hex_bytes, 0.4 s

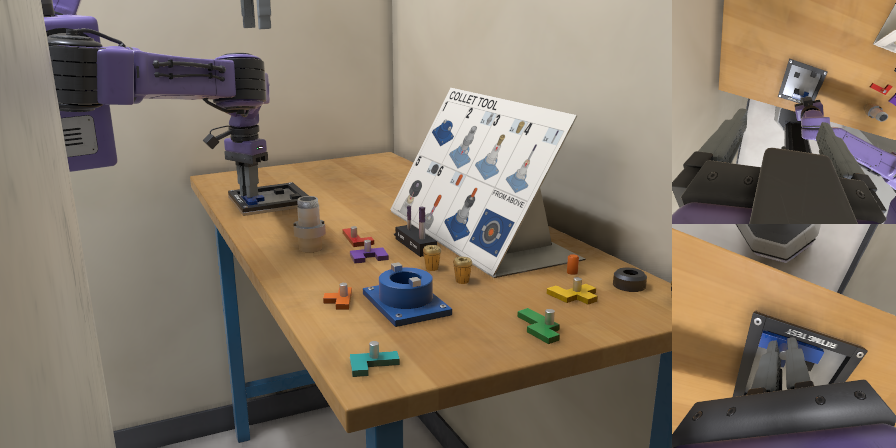R -220 430 1548, 0 100 0, -76 0 65, 12. L -189 61 1683, 0 100 0, 45 0 -89, 94. Base. Camera 1333, -1 32 95, 100 4 0

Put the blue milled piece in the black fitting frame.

7FD80684D800800800FFF800800800800800800000800800800
